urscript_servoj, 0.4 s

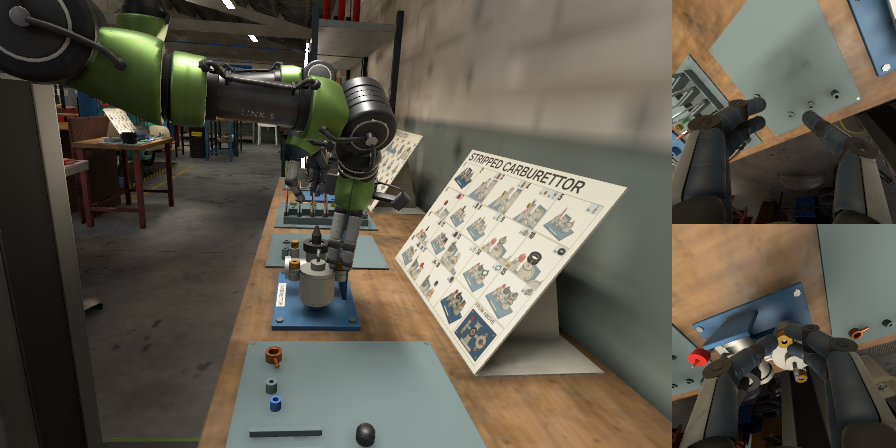R joints -15 2 83 37 -74 113, 450 -55 98, -11 -1 -99, -23 -97 4, 7, tips 0 -15 144, 12 9 145, -12 10 146. L joints 5 -8 104 20 -113 51, 396 238 145, 15 18 -97, -62 -75 -24, 40, tips 0 29 146, 12 -28 146, -12 -28 146. Torso joints 826. Base. Camera 388 -641 331, 8 96 -28, 100 -7 6
servoj([-0.2575, 0.0388, 1.4503, 0.6486, -1.2861, 1.9784]) # right
rq_move(241) # right
set_thumb([0.000, -0.015, 0.144]) # right
set_index([0.012, 0.009, 0.145]) # right
set_middle([-0.012, 0.010, 0.146]) # right
servoj([0.0909, -0.1476, 1.8115, 0.3518, -1.9745, 0.8826]) # left
rq_move(174) # left
set_thumb([0.000, 0.029, 0.146]) # left
set_index([0.012, -0.028, 0.146]) # left
set_middle([-0.012, -0.028, 0.146]) # left
set_torso([0.826])
set_base([0.000, 0.000, 0.0000])

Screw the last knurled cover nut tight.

servoj([-0.2803, 0.0006, 1.5006, 0.5723, -1.1498, 2.1975]) # right
rq_move(255) # right
set_thumb([0.000, -0.014, 0.143]) # right
set_index([0.012, 0.008, 0.145]) # right
set_middle([-0.012, 0.009, 0.145]) # right
servoj([0.0913, -0.1461, 1.8096, 0.3517, -1.9746, 0.8823]) # left
set_thumb([0.000, 0.030, 0.146]) # left
set_index([0.012, -0.027, 0.146]) # left
